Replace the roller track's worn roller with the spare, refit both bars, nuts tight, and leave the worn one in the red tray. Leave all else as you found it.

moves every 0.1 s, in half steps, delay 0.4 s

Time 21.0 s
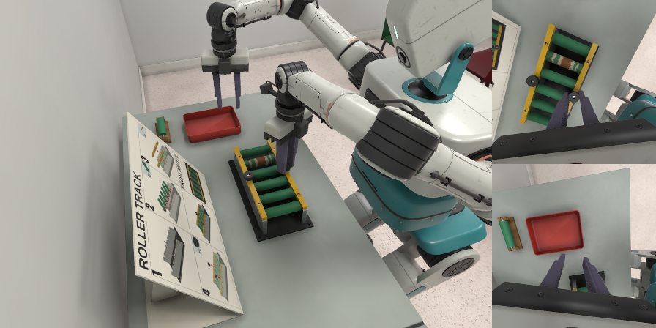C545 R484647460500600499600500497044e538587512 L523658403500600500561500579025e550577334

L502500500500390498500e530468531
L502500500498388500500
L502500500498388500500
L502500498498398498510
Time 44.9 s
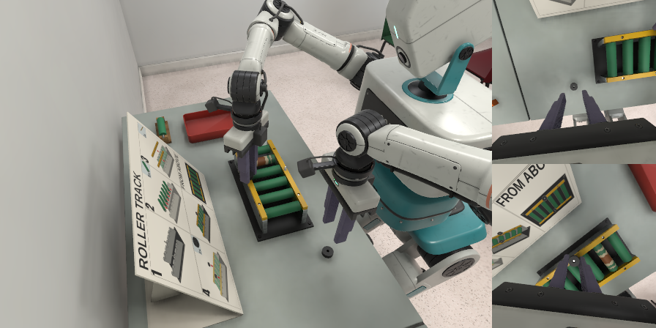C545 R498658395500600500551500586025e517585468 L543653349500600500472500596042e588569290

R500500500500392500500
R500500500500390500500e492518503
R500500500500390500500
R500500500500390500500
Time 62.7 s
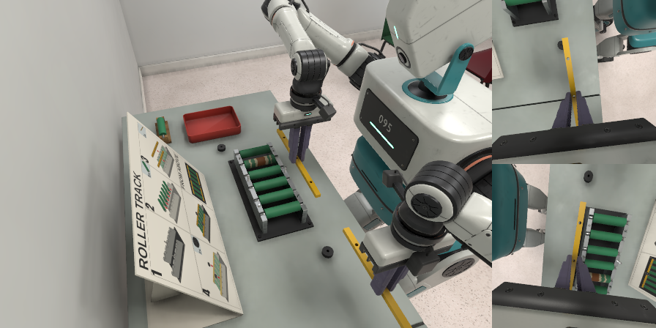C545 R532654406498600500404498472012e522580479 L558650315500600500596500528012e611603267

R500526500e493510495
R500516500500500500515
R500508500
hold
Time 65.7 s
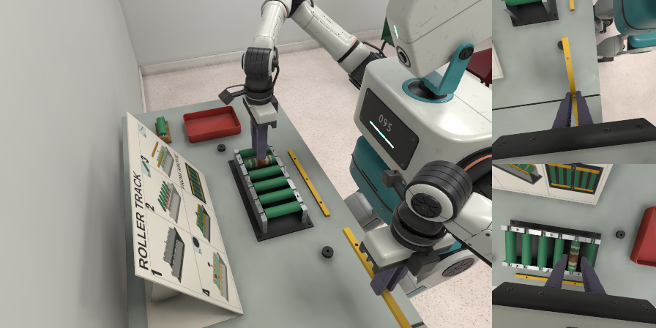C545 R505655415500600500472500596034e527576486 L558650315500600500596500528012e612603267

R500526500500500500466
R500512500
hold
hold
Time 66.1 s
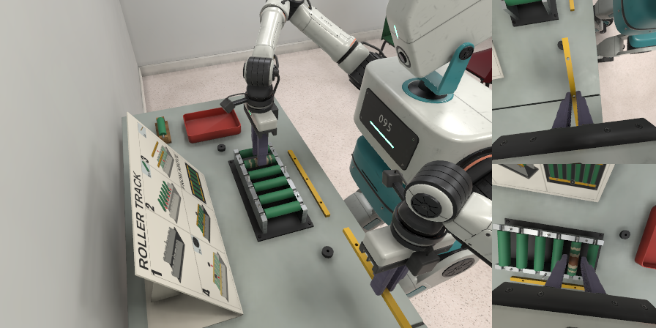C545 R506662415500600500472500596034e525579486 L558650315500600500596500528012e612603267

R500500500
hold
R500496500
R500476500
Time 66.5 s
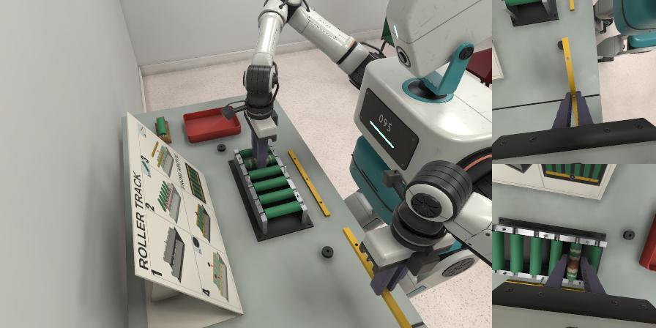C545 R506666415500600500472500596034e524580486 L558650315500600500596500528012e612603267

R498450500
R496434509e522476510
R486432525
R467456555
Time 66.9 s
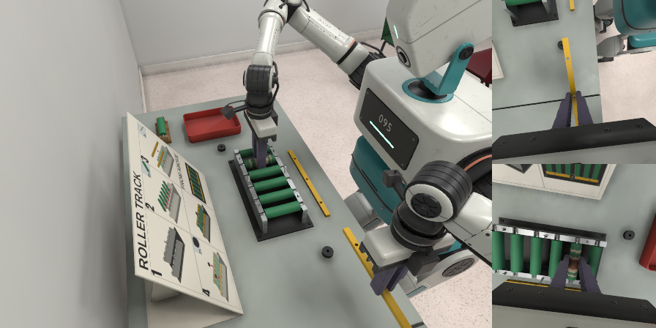C545 R506665415500600500472500596023e524580486 L558650315500600500596500528012e612603267

R450484582
R437498601
R435502610e521530559
R433502614e522528553
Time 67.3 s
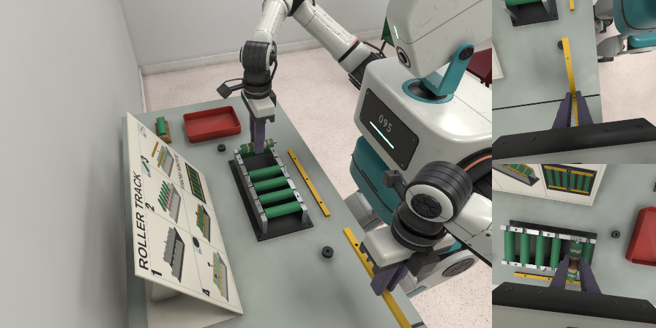C545 R503651419500600500472500596023e528576488 L558650315500600500596500528012e611603267

R431500614502502502500e518528543
R431502612e512528534
R434508608e509524525
R444528592e502534522
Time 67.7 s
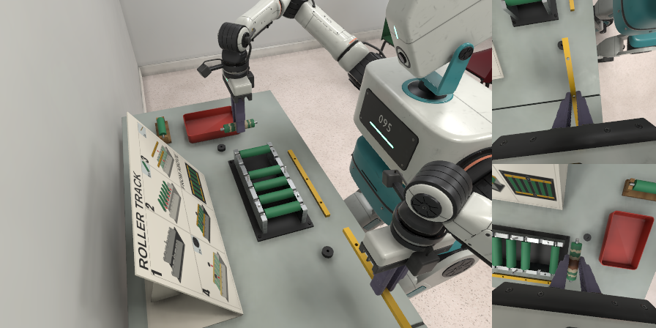C545 R490651441501600499472501596023e532583502 L558650315500600500596500528012e612603267

R456548569e495544519
R475550539
R490540514
R498520502
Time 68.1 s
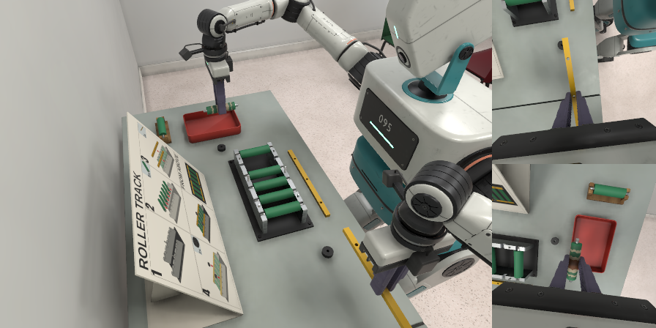C545 R476652465501600500473501596023e535589510 L558650315500600500596500528012e612603267

hold
R500500498
hold
hold
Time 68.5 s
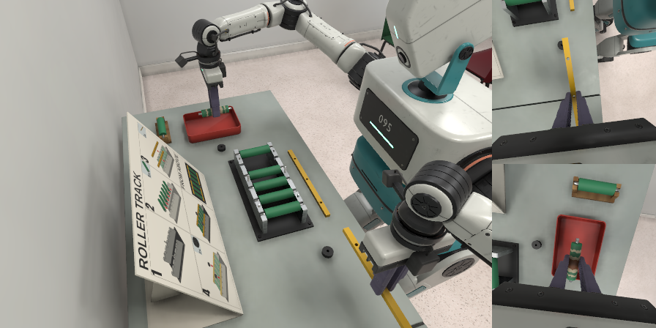C545 R471662473500600501473500596023e534596513 L558650315500600500596500528012e611603267

hold
R502510498
R502524498
R502544500
R500554500
R500548500
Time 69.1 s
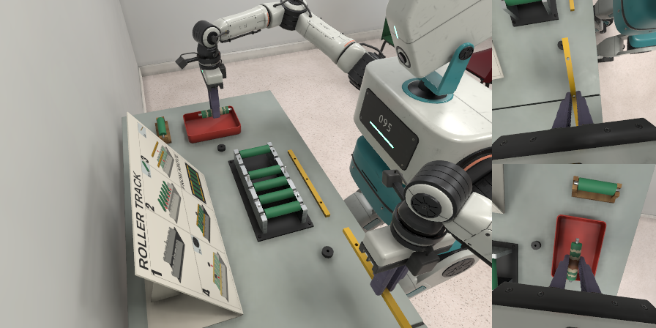C545 R471662473500600500473500596023e534596513 L558650315500600500596500528012e611603267

R500532500500500500514e497522505
R500516500
hold
hold
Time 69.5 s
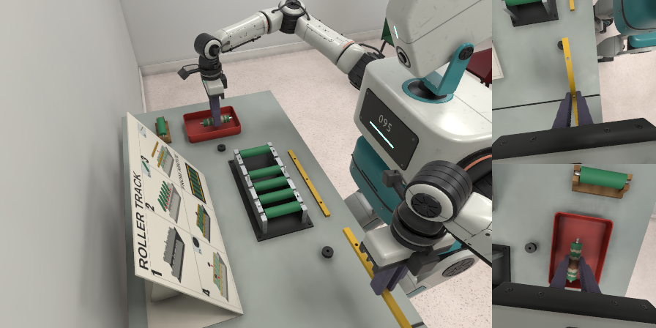C545 R471672472500600501473500596023e534599513 L558650315500600500596500528012e612603267

hold
hold
hold
hold
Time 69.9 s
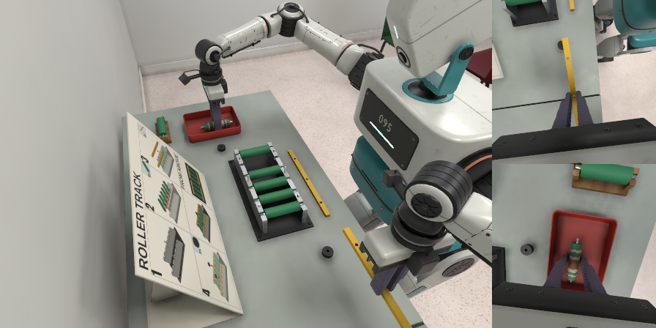C545 R471675472500600501473499596037e533602514 L558650315500600500596500528012e612603267

R500482500
R498462500498502500503
R494444499498506500500
R487440498498514500500
R464458494494538499500
R441484490489564498500
R419498488486584501500
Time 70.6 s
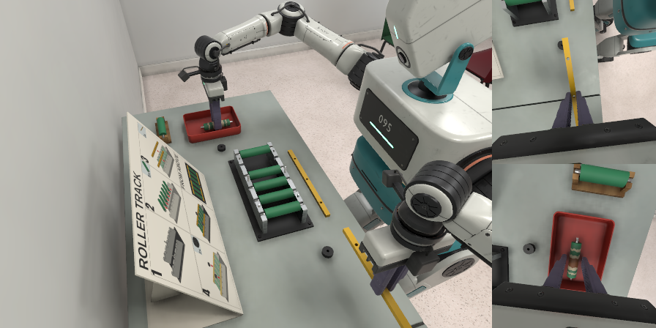C545 R471671472500600500473500596037e533601514 L558650315500600500596500528012e611603267

R406500487485594505500e465496455
R400500488483600509500e467494455
R396498488486602513500e470502457
R401500492488596514500e472502456
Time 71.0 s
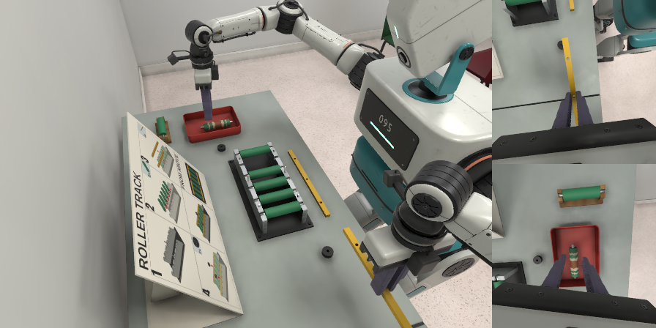C545 R463662471500600495502505600040e530598509 L558650315500600500596500528012e611603267

R409500494491586516500
R433498498494564513500
R459500499498540509500
R480502500499520504500
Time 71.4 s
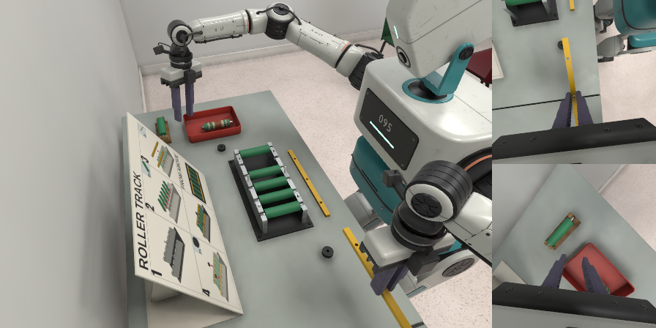C545 R442662469488598487568517571040e522598499 L558650315500600500596500528012e611603267

R492504499
hold
hold
hold
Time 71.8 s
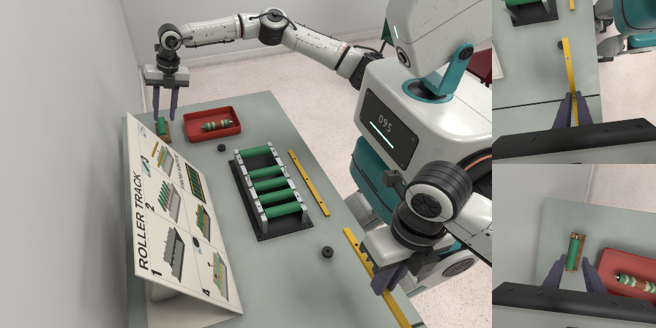C545 R428662468475596491592527530040e518598491 L558650315500600500596500528012e611603267

R510484490502484498500
R522468476503464495500
R535472457506436491500
R545490447510410486500
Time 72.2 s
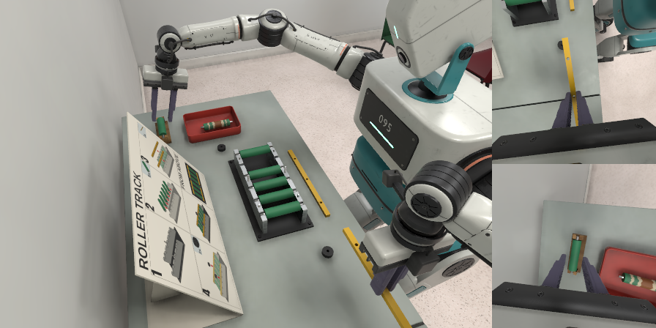C545 R427663467474596492592527527040e517599490 L558650315500600500596500528012e611603267

R544502449514396485500
R537502459516390489500
R529502470519388492500
R519500480520388496500
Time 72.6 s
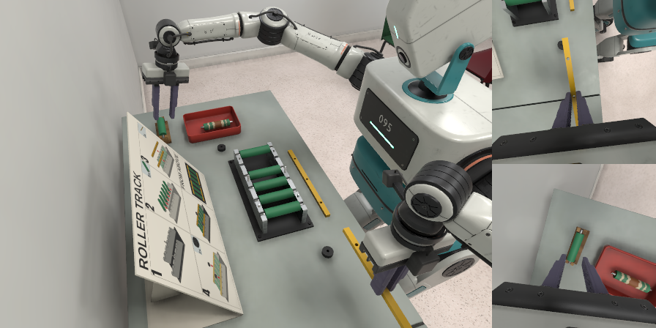C545 R431658462480597488582523552040e517597489 L558650315500600500596500528012e611603267

R509500492520388500500
R496500503519390505500
R486500513518390509500
R475500519515388514500e509486527
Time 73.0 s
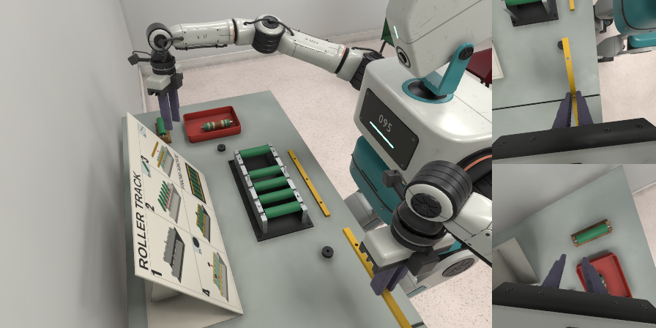C545 R439658453498600492519508598040e513599478 L558650315500600500596500528012e611603267

R465498529511388516500
R457500534509390517500
R452506539505394517500
R451514542501404518500
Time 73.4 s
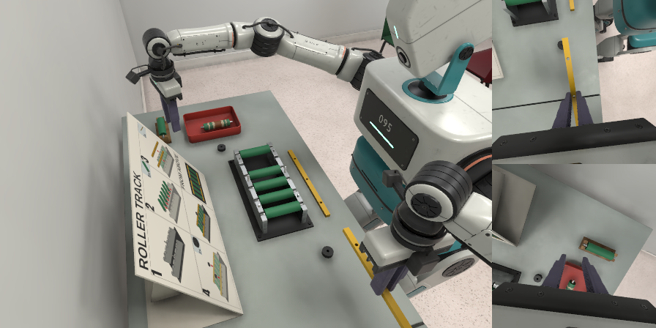C545 R439658453496600505439493579040e512598475 L558650315500600500596500528012e611603267

R461532533499430514500
R478552522499458508500
R489562508501480504500
R496560503
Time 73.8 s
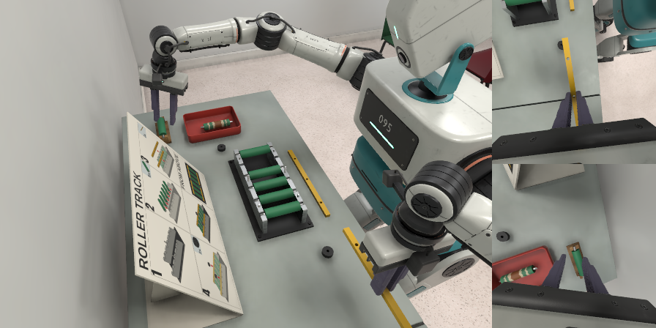C545 R430658460479598502403479508040e515599484 L558650315500600500596500528012e612603267

R500548500
R500532500500502500460
R500522500
R500522500500500498500
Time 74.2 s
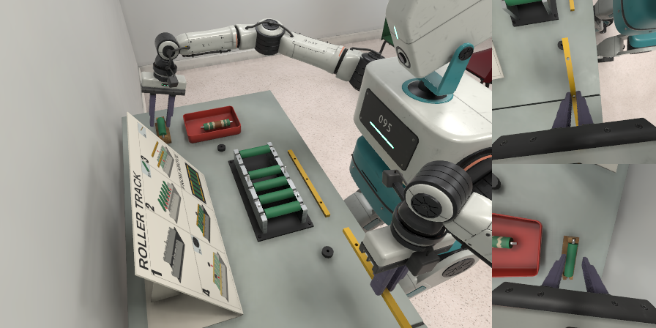C545 R424668466473596493408472473040e515606489 L558650315500600500596500528012e612603267

hold
hold
hold
hold
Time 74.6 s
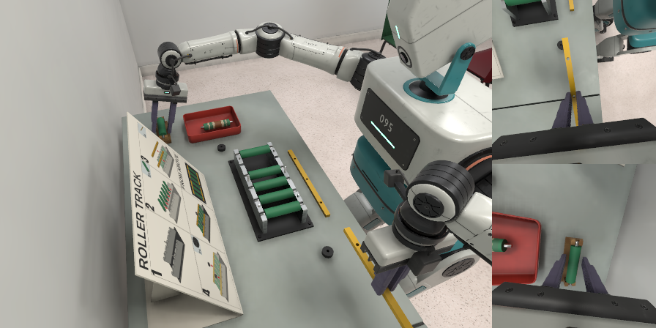C545 R424674465473596492408471473030e515608490 L558650315500600500596500528012e611603267

hold
R500502502
R502478502
R506436499500504500500
R515400491500510498500
R540400476501522496500e514440499
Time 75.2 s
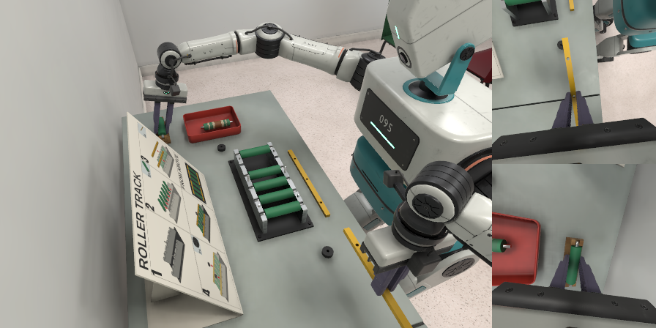C545 R424673465473596492408472473023e515608490 L558650315500600500596500528012e611603267

R566422460503538493500
R588454447502550489500
R603484439500556488500
R608498436498560488500
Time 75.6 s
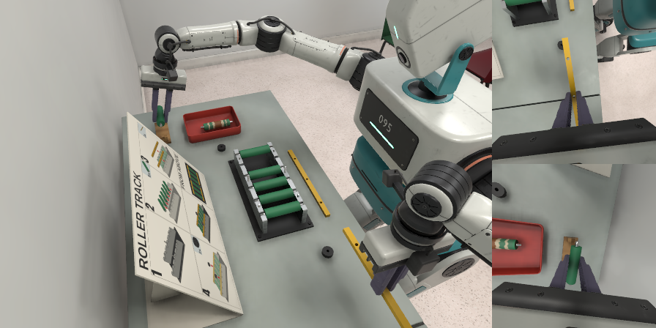C545 R427659464474596493406473478023e516603489 L558650315500600500596500528012e611603267

R608500436496562489500
R610502433496560487500
R609502431494560487500e506474489
R609502431494562489500e508472486
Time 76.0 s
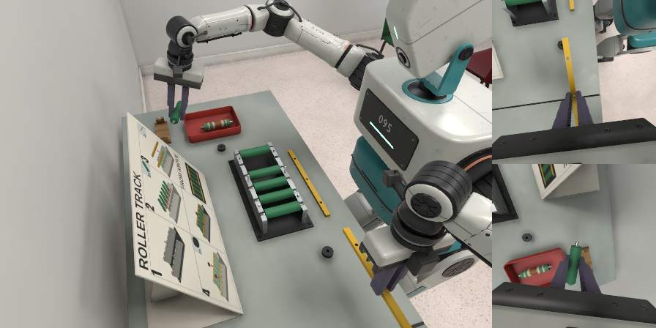C545 R446650452479598504403479515023e521592492 L558650315501600500596499528012e611603267

R609500431492562489500e508474486
R607502430490560492500
R605500430490560492500
R600502433490556492500
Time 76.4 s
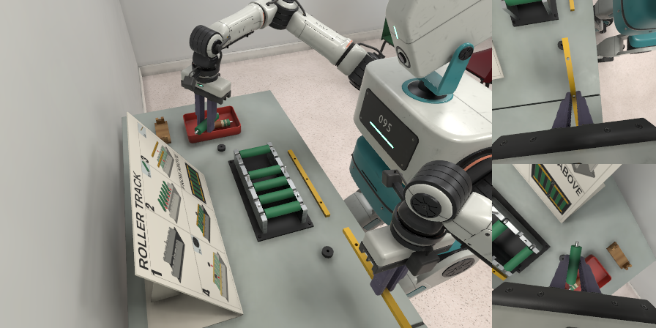C545 R470650437489599507419487557023e523587492 L558650315501600500596499528012e611603267

R587506439491548494500
R562522458493534495500
R535540477495520497500e496500491
R514544489
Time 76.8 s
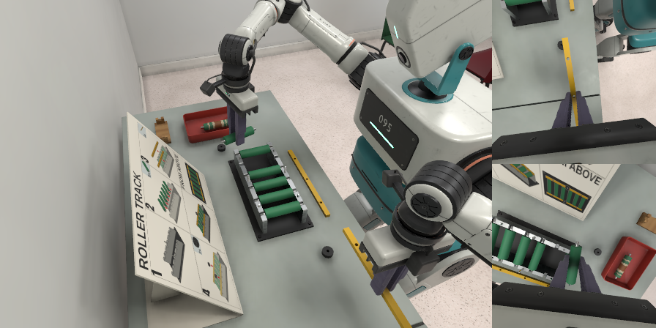C545 R493651423497600504452495587023e525581489 L558650315501600500596499528012e611603267

R503534495
R500520500
R500506500500500500500
hold
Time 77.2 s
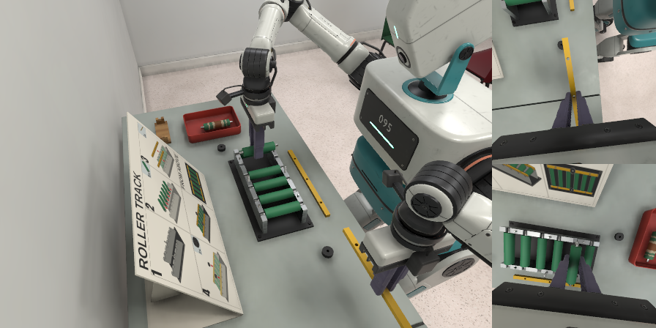C545 R504657415500600500472500596023e525579486 L558650315500600500596500528012e611603267

R500498500
hold
hold
R498504500
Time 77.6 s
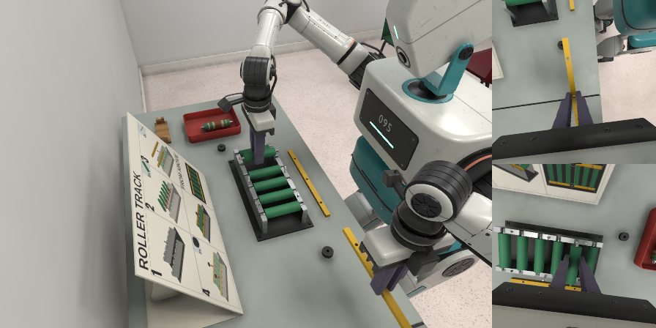C545 R504660415500600500472500596023e524581486 L558650315500600500596500528012e611603267

R498512498
R498524498
R500530500
R500524500
R500516500
R500508500
